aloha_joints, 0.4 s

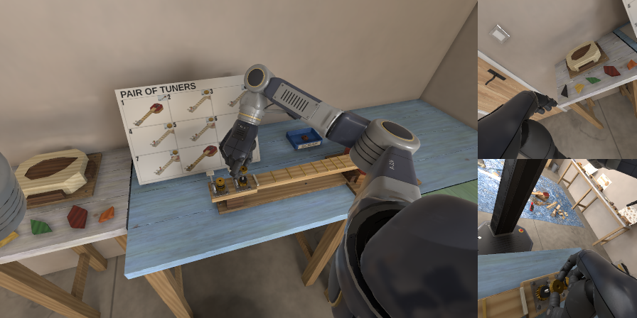R joints 54 83 -78 70 117 -105 -96, 458 -275 927, 1 1 -100, -47 88 1, 10, tips 18 30 106, 18 63 108, 7 45 62, -10 42 56, -22 42 51. L joints -14 105 68 105 -72 -107 -85, 424 389 1068, 0 0 -100, -100 0 0, 96, tips 15 12 123, 21 -106 124, 4 -106 125, -13 -107 122, -28 -104 102. Torso joints 505. Base. Camera 104 -45 1371, 62 -38 -69, -53 -85 0
[-0.252, 1.832, 1.179, 1.828, -1.261, -1.872, -1.477, 1.00, 0.015, 0.012, 0.123, 0.021, -0.106, 0.124, 0.004, -0.106, 0.125, -0.013, -0.107, 0.122, -0.028, -0.104, 0.102, 0.944, 1.448, -1.357, 1.226, 2.037, -1.827, -1.675, 0.10, 0.018, 0.030, 0.106, 0.018, 0.063, 0.108, 0.007, 0.045, 0.062, -0.010, 0.042, 0.056, -0.022, 0.042, 0.051, 0.505, 0.000, 0.000, 0.000]

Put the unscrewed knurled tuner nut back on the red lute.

[-0.252, 1.833, 1.177, 1.828, -1.262, -1.873, -1.477, 1.00, 0.015, 0.012, 0.123, 0.021, -0.106, 0.124, 0.004, -0.106, 0.125, -0.013, -0.107, 0.122, -0.028, -0.104, 0.102, 0.923, 1.446, -1.389, 1.204, 2.029, -1.845, -1.741, 0.00, 0.017, 0.035, 0.103, 0.019, 0.055, 0.104, 0.007, 0.045, 0.062, -0.010, 0.043, 0.055, -0.021, 0.041, 0.051, 0.504, 0.000, 0.000, 0.000]
